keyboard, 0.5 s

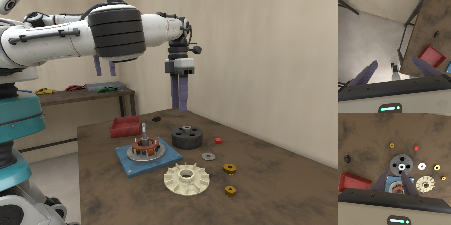R 28 162 601, -2 100 0, 42 0 -91, 48. L -351 53 969, 0 100 0, 78 0 -63, 128. Base. Camera 292, -1 29 96, 100 5 0

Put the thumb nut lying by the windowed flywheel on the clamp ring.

R> d72 f37 w64 q24 x20
